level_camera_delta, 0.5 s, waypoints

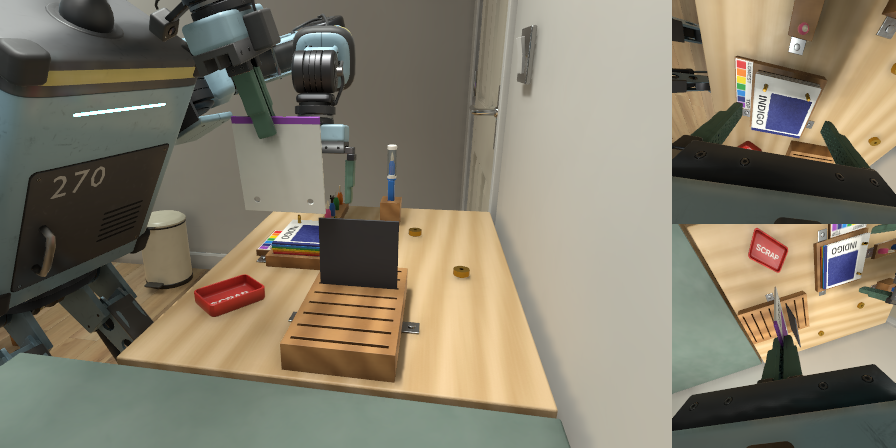R -80 67 538, 28 95 11, 20 -17 97, 2. L -41 222 789, -3 99 -17, 98 0 -21, 110. Base. Camera 320, -1 33 94, 100 2 0

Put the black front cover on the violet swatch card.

R504517583543500492498 L497445483459500508500 B500500500
